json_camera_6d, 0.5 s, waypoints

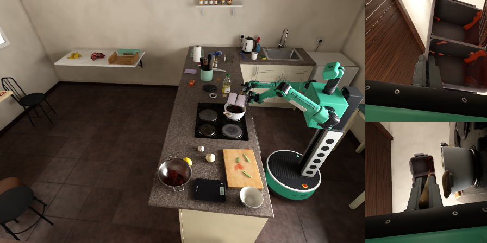R 644 -342 2133, -71 38 -58, -4 81 58, 8. L 571 -245 1863, -90 -10 -42, -21 95 22, 2. Base. Camera 1305, -3 -76 -65
{"right": {"position": [0.644, -0.342, 2.133], "rotation": [-0.698, -0.442, 0.563, -0.042, 0.810, 0.584], "gripper": 0.008}, "left": {"position": [0.571, -0.245, 1.863], "rotation": [-0.375, -0.283, 0.883, -0.210, 0.954, 0.216], "gripper": 0.002}, "base": [0.000, 0.000, 0.000]}

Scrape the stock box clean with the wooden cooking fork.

{"right": {"position": [0.644, -0.342, 2.133], "rotation": [-0.698, -0.442, 0.563, -0.043, 0.811, 0.583], "gripper": 0.000}, "left": {"position": [0.571, -0.246, 1.863], "rotation": [-0.377, -0.283, 0.882, -0.212, 0.953, 0.215], "gripper": 0.000}, "base": [0.000, 0.000, 0.000]}
